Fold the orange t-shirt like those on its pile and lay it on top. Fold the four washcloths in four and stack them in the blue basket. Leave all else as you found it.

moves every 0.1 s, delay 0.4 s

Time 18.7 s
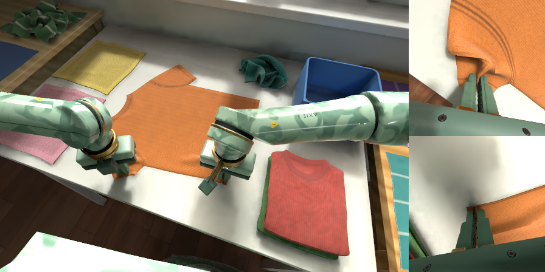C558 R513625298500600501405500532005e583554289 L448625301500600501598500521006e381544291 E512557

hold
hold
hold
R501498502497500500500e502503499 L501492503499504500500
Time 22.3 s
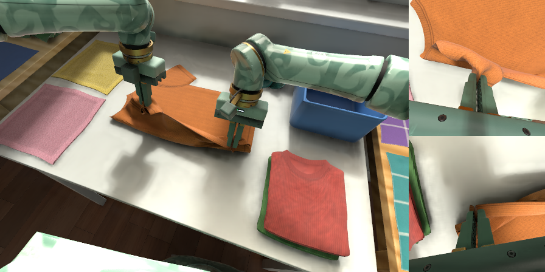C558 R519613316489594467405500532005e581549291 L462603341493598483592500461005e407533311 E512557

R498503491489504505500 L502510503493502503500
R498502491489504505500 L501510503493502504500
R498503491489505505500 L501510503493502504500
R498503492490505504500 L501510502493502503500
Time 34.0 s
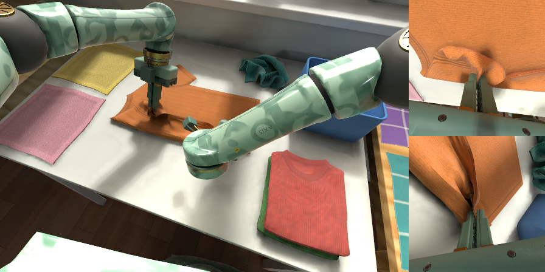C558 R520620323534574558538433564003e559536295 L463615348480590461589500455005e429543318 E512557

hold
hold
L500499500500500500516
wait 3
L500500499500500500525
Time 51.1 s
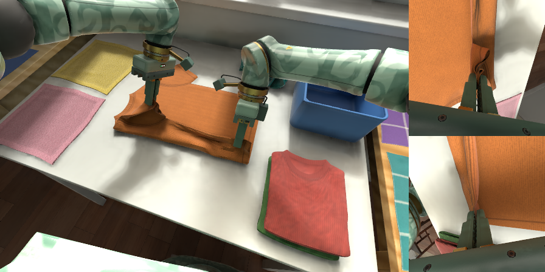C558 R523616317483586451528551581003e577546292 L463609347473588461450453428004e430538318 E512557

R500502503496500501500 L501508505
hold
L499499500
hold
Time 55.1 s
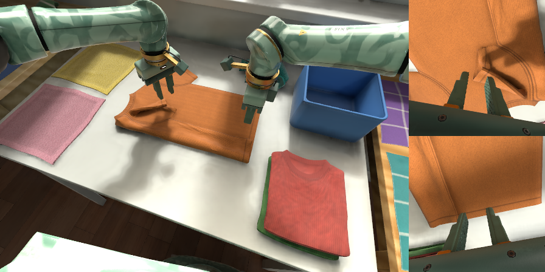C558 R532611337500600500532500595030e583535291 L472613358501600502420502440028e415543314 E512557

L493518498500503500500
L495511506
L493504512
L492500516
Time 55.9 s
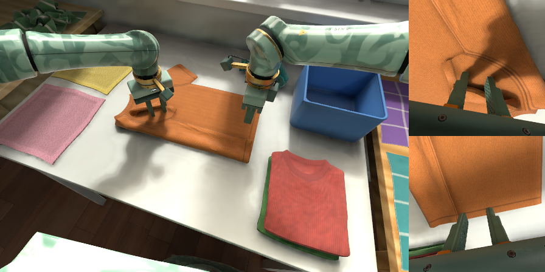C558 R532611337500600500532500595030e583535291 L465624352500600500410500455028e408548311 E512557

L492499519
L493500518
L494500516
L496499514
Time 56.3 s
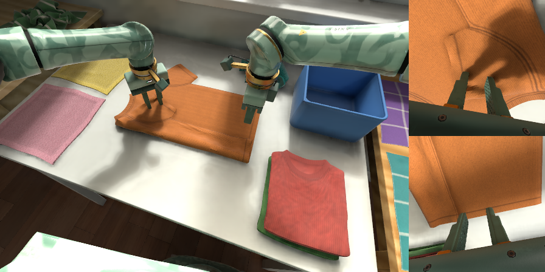C558 R532611337500600500532500595030e583535291 L461624360500600500411500455028e410549311 E512557

L497498512
L499494510500498500500
L499488509500496500503
L500483508500496500500
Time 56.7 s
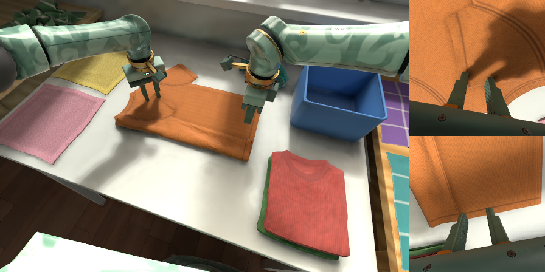C558 R532611337500600500532500595030e583535291 L458624367500600500411500455028e413550313 E512557

L500481506501496500500
L501482504501496500500
L500485503
L500491502500499500500
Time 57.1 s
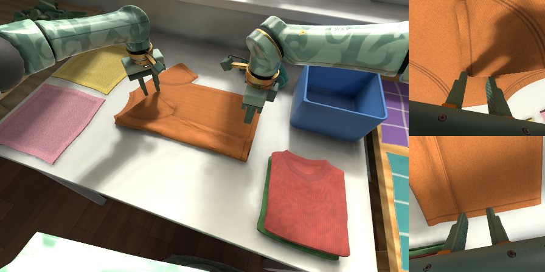C558 R532611337500600500532500595030e583535291 L458621372500600500412500452031e416549314 E512557

hold
hold
R493500494 L497499488500498500500
R485500488500500500496 L494499476500496500497
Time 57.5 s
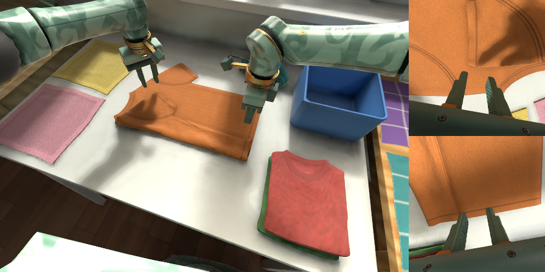C558 R532611337500600500532500595030e583535291 L458614374500600500414500449031e417546315 E512557

R479500484 L490499469500495500500e470492489
R478501483 L489499466499494500500
R478504482 L489500465499493500500
R479506483 L490500466500493500497
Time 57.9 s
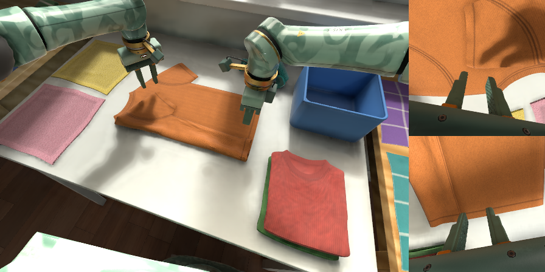C558 R530611336500600500532500595030e582535291 L457614371500600500415500447031e415545314 E512557

R481508485 L491502469500495500500
R484511486500500500497 L491506472499496500500
R488515489 L492513478
R492516492 L494518484
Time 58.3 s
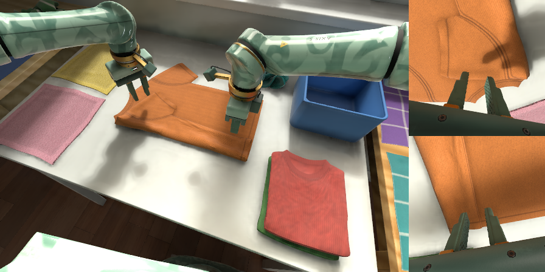C558 R521613329500600500532500595026e579535292 L453614357500600500421500439025e402543309 E512557

R496512496 L497515491
R499509498 L499509497
R500508499 L500508499
R500508499 L500509500
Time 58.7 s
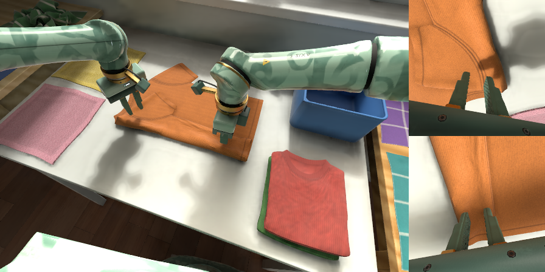C558 R515618324501600500532500595023e575539293 L449618346500600500424500435025e394543303 E512557

R500508499 L500508500
R500506500 L500506499
R500503500 L500503499
hold
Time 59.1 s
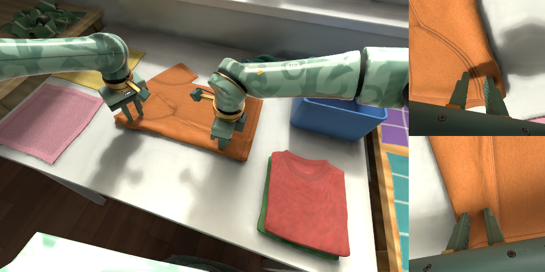C558 R514622323500600500532500595023e574542293 L449622345500600500423500436025e393546303 E512557

hold
hold
R499502496 L498501496
R497502492 L497501492
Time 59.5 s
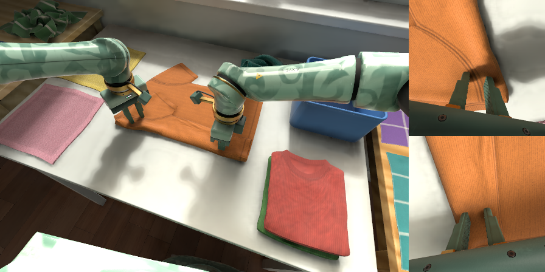C558 R514624323500600500532500595024e574543293 L449625345500600500424500436025e394547303 E512557

R495502489 L495501488
R494502486 L494501486
R494502484 L493501485500500501500
R494502483 L492501484
R493501483 L492501483
R492501482 L492501483
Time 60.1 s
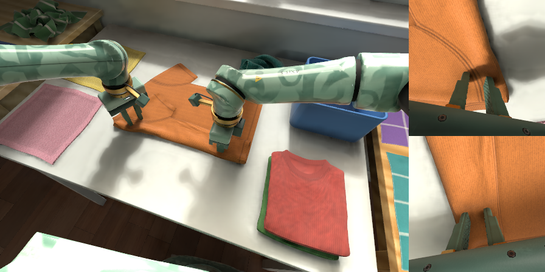C558 R513624321500600500532500595023e574543293 L448624343500600500424500436025e392547301 E512557

R492502482 L492501482
R493501482 L492501482
R493501482 L492501482
R493501483 L492501483
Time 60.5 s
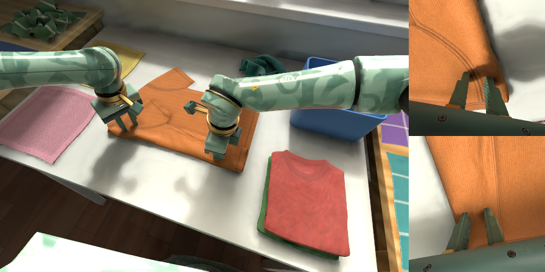C558 R510624315500600500532500595023e574543293 L445624336500600500424500436025e388546298 E512557

R493501484 L493501484
R494501485 L494501486
R495501487 L495501487e493495493
R496501489 L495501489
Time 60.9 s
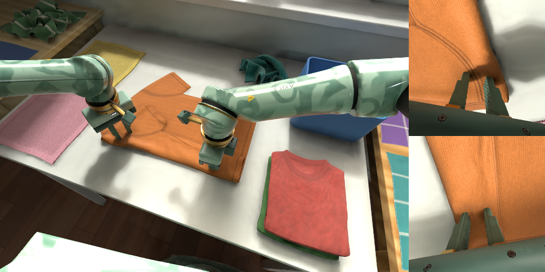C558 R507624308500600500532500595023e572543293 L442624330500600500424500436025e383546293 E512557

hold
R499501497
hold
hold
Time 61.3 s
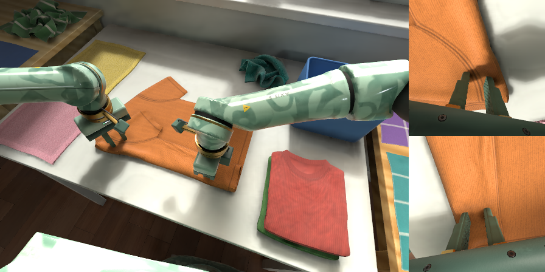C558 R504624302500600500532500595023e571544294 L439625323500600500423500436025e379545289 E512557

R500493499500500500503 L499491499500500500503
R500485500500500500505 L500481500500500500505
R501481501 L502476502
R502481503500500500503 L504477506
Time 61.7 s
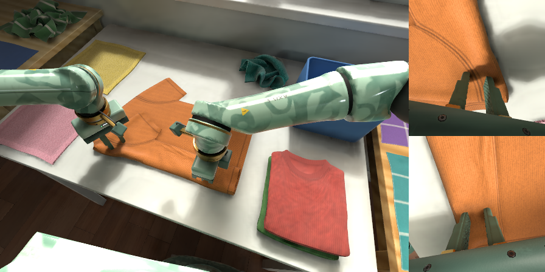C558 R504624301500600500532500595023e571544294 L439625323500600500424500436025e379545289 E512557

R506481508 L507478515
R509481514 L512479524500500500505
R515483521 L517481533
R519486526500500500505 L521483538
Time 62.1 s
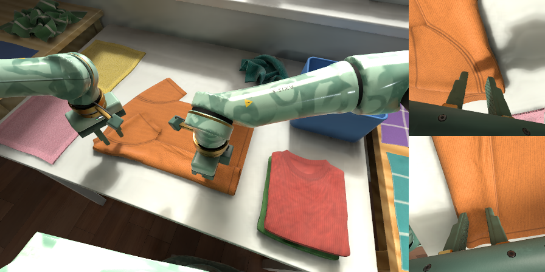C558 R504618301500600500532500595032e571541294 L439617323500600500424500436030e378542288 E512557

R520490528 L522488540
R519494528 L521493539500500500500
R518497528 L520497538
R517499527 L519500536
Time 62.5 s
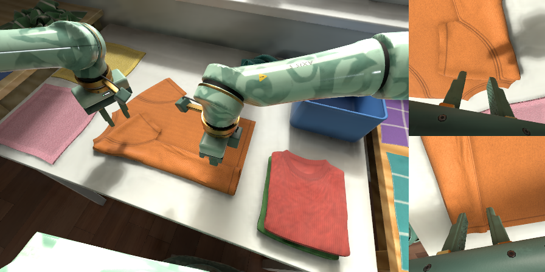C558 R509611308500600500532500595037e575535293 L445609335500600500424500435035e383540294 E512557

R516501525 L518502534e530501518
R515502523 L517502532
R514503523 L516503531
R512503521 L515504528
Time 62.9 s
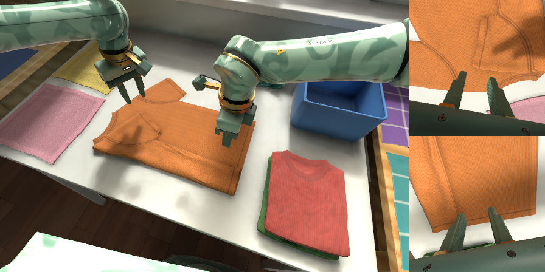C558 R517609320500600500532500595036e580533292 L454606351500600499424499435035e396539305 E512557

R510504518 L512505524
R509504515 L510504520
R505502508 L506503511
hold
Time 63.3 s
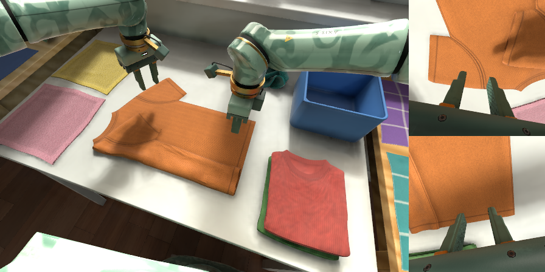C558 R523610330500600500532500595036e580533292 L461607365500600499424499435035e410540313 E512557

hold
hold
R500500500
hold
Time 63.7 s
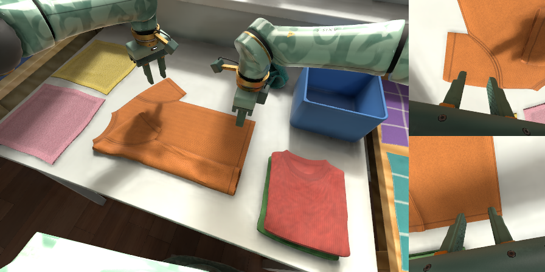C558 R526611335500600500532500595036e580535292 L465609372499600500424499436035e420542316 E512557

R503500502 L503500504
R507502507499500500500 L508502512
R512505511 L514505518499499501500
R514507513498500501500 L516508520
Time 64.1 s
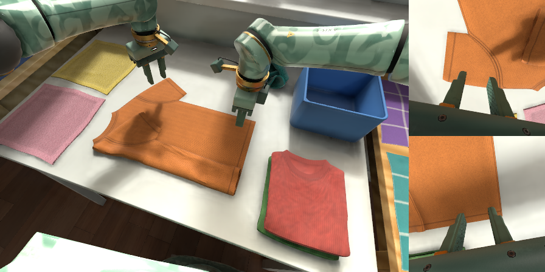C558 R526611335500600500532500595036e580535292 L465609372499600500424500435035e419542316 E512557

R513508512 L515510518499499501500
R509509509499500501500 L512511515499499501500
R507509507499500500500 L509510512
R505510505499500500500 L507510506500499501500e552508492
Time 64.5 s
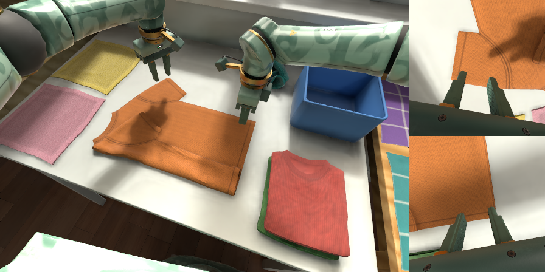C558 R530613339500600499532501595036e580536292 L469610377499600499424498435035e428544317 E512557

R503512502499500500500 L503507501e532505494
R501510500
R500504500500500500500
hold
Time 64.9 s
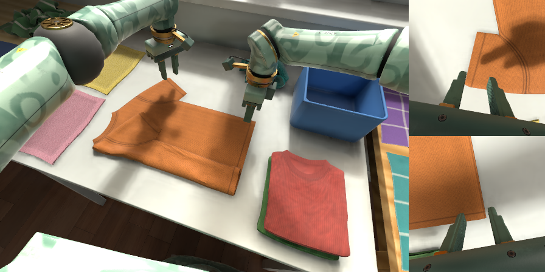C558 R534617343499600496532504595036e578539292 L473615383498600497425496434035e449548317 E512557

hold
hold
hold
hold
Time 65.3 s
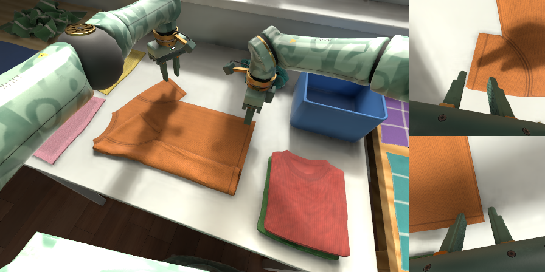C558 R534620343499600495532505595036e577542292 L474617384497600497425496434035e457550316 E512557

R499498499
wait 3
R500499500 L500498500e489499503
R500498500e504501502 Le476500507
Re507502503 Le470503510
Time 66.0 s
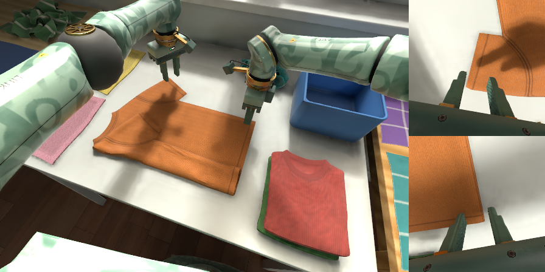C558 R534620343499600495532505595036e577542292 L474617384497600497425496434035e457549316 E512557

Re509504504 Le472505510
R501499499e509505505 Le475506510
Re509505505 Le479507509
Re508506505 Le483507508
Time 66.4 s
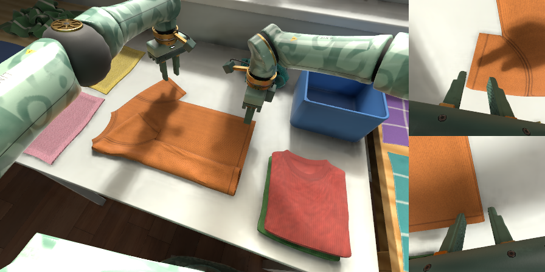C558 R534618343499600495532505595036e578541292 L473615383497600497425496434035e452548317 E512557

R500500500e507506505 L500500499e487507507
Re505505504 Le491505505
R500500499
hold
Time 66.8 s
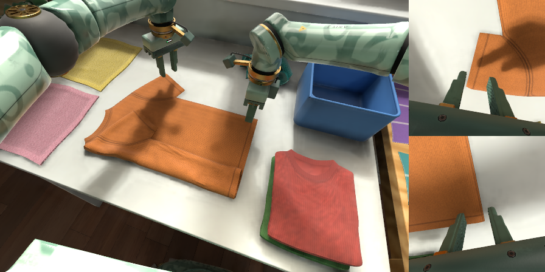C558 R533610338499600495532505595036e581535290 L473607379497600497425496434035e438543317 E512557

hold
hold
hold
hold
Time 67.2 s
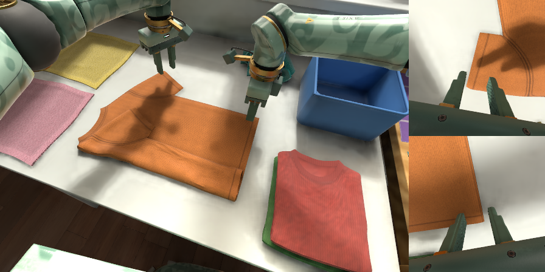C558 R533607337499600495532505595036e582533289 L472603377497600497425496434035e435541317 E512557

R500502499 L500506500500500501500
R499505499 L501512501
R499507500499500501500 L502515502
R500507500 L501514502500500501500
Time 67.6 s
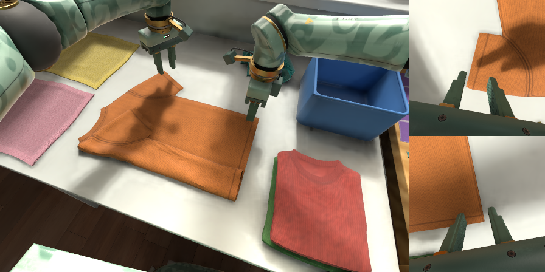C558 R533607337499600495532505595036e582533289 L472604377497600497425496434035e436541317 E512557

R500506500 L500511501
R500506499 L500507500
R499505499 L500505500
R499505499 L500505499
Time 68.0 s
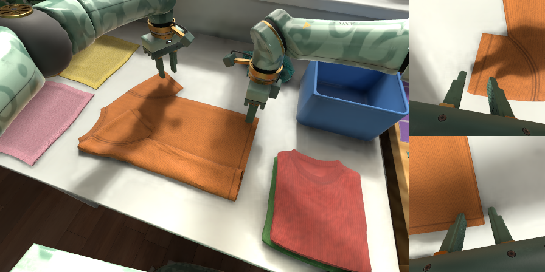C558 R533609337498600494532506594036e582535290 L473609378496600497425495434035e438544317 E512557

L500503499
R500502499
hold
hold
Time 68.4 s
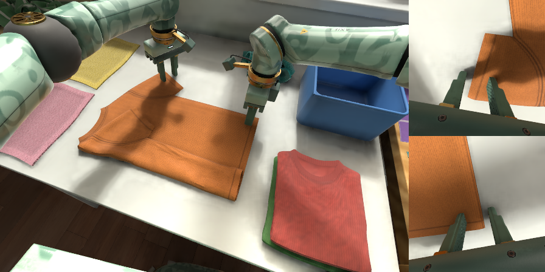C558 R533612337498600495532506595036e581537290 L473613378495600497425494434035e441546317 E512557

hold
R500502499500500500494 L500501500499501500496
R500502498 L499501499
R499501497499500500491 L498501498500500500494
R499501496 L497501497
R499501496500500500493 L497501497500500500493
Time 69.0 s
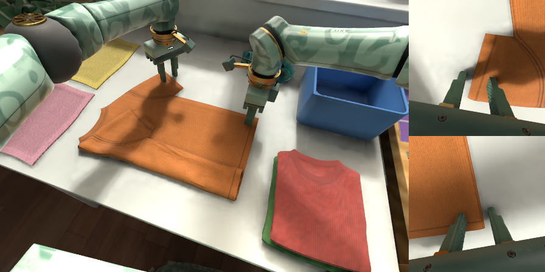C558 R533612337498600495532505595033e582537290 L473613378496600497425495434030e441547317 E512557

R499501495 L497501497
R499501496500500500494 L497501497500500500494
R499501496 L496501497
R499502497500500500494 L497501497500500500494
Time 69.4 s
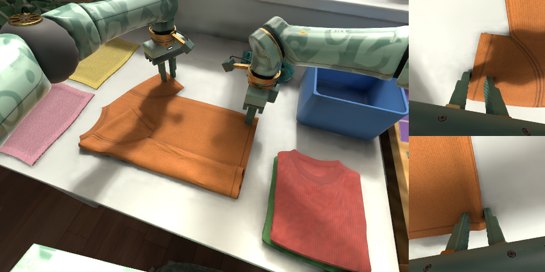C558 R532612336498600495532506595018e582537290 L472613378496600497425495434018e439546317 E512557

R499501496500500500494 L497501497500500500494
R499502496 L497501498
R499502496 L496501498
R499502496 L497501497
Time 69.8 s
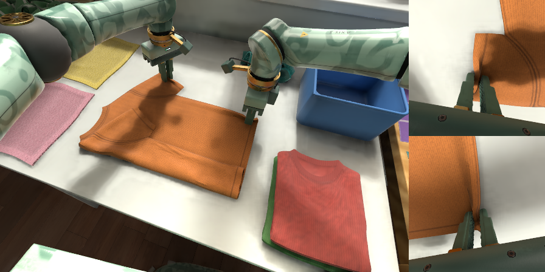C558 R532612335498600495532505595003e583537290 L471613377496600497425495434004e437546317 E512557

L498501498499500501490
hold
L499501500500500500500
hold
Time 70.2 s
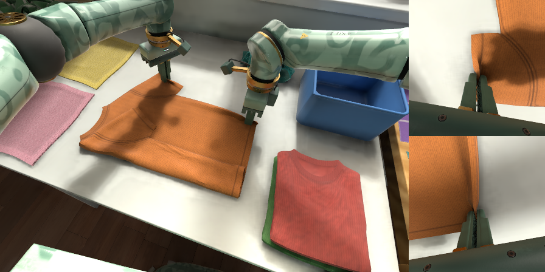C558 R531612334498600495532505595003e583536289 L470613376496600497425495434004e434546317 E512557

hold
R500499498501501499500 L498494497501498499500
R499496497503501499500 L497487494502496498500
R499493497505500499500 L497481492503495498500
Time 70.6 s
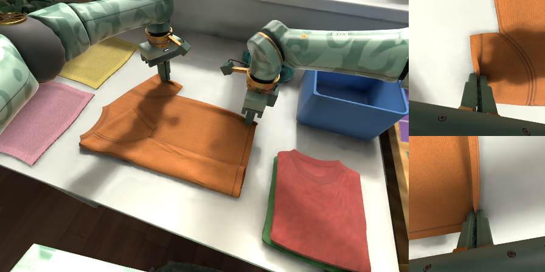C558 R531612333498600495532505595003e583536289 L470613376496600497425495434004e434546317 E512557

R499491497505500498500 L497479490503495497500
R499491497505500498500 L496480488503495497500
R498491497506500498500 L495480487503494496500
R499491496507500498500 L495481485503493497500
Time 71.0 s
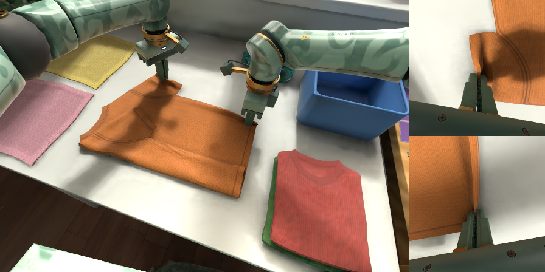C558 R531611332499600499532501595003e585535289 L469608373498600499428498431004e427543316 E512557

R499492495507500498500 L495481484504492497500
R498493494507500497500 L494482481504491497500e472486490
R498493494507500497500 L493483479504490496500e472486488
R498494492508500497500 L492483477505489497500
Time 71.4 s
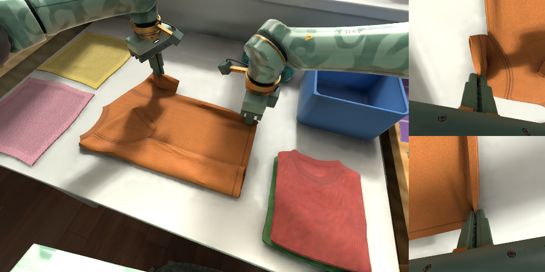C558 R531607332502600507532493594003e586532288 L468601369502600504433504425004e418540314 E512557

R498493492508500497500 L492483476505489497500
R498495491508500497500 L492487474505489497500
R497496491508500497500 L492490476505489497500
R497497491508500497500 L492494476506489497500
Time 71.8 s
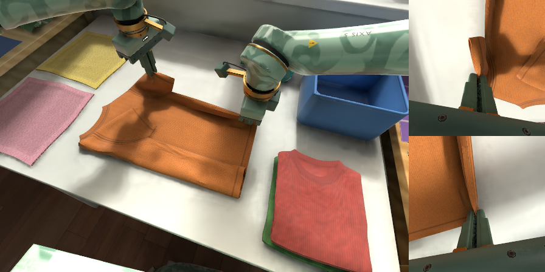C558 R530604329506598517532482593003e587529287 L465593361506599511445513418004e406534309 E512557

R497499491508500497500 L492497476506489497500
R497500491508500497500 L492501477506489498500
R497501491509500497500 L493503479506489499500
R498502491509500497500 L493505480506489499500
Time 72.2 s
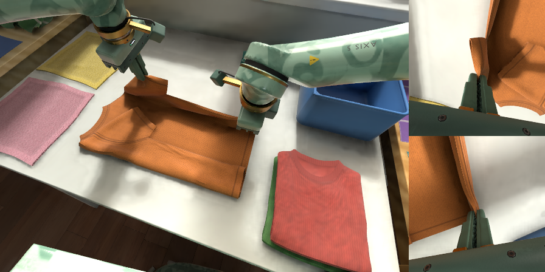C558 R529602326510595529531469590003e587525287 L461588350508597521460522411004e395531303 E512557

R497502491508500497500 L493506480506488499500
R497503491507500497500 L493507481506489499500
R498503492507500497500 L493508481505490499500
R498503493508500497500 L494509481504490499500
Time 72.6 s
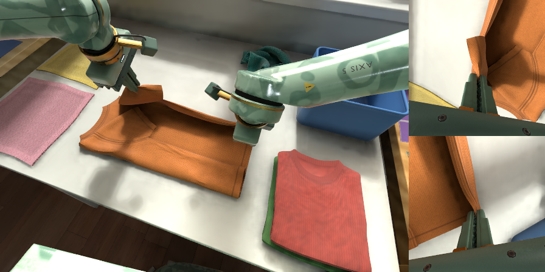C558 R527603322514590541529456585003e585523288 L458589341507595531475532408004e388531297 E512557

R498503493507500498500 L494510482504490499500
R498504494507500498500 L494513483503491500500
R498504495506500498500 L494515484502492501500
R498504495506500498500 L495518484502493500500
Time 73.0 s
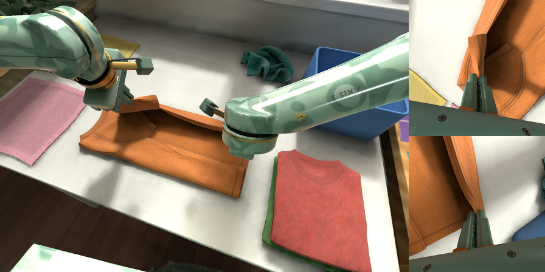C558 R526604319518584551527446580003e580522289 L455592333503592540491540409004e384532293 E512557

R499504495506500498500 L495517485502493500500
R499504496505500498500 L495517486502494500500
R499504496504500498500 L497514489502495500500
L498508493
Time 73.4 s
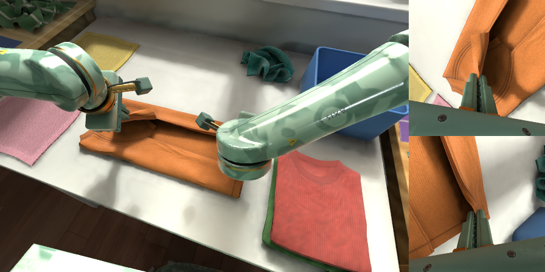C558 R525606316520578559526438574003e574523290 L453598326498590543503543410004e383535292 E512557

L499502497500499500500
hold
hold
hold
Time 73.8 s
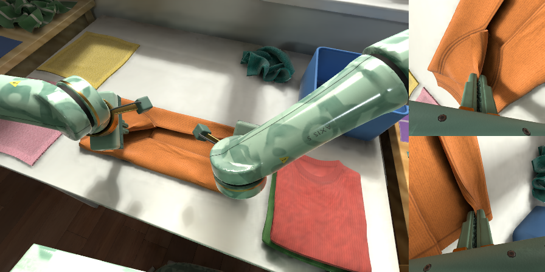C558 R525608315522573564524432569003e569523292 L451605321494589545510546412004e383539293 E512557

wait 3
R499500496498500501500 L499501498498500500500
R498500493496500502500 L498501496496499500500
R498500492495500502500 L497501495496499499500
R498500492495500502519 L497501495496500499519
R498499495496500501500 L498499496
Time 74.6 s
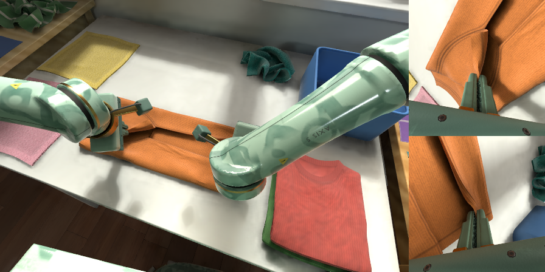C558 R525608315522574564524432570003e568523292 L451605320494589545510545411004e383539293 E512557

R499497498 L499497498498500500500
R500498498497500501500 L498499499497502500500
R499499497494500502500 L496502499495504500500
R498500496491500503500 L495504498493505500500
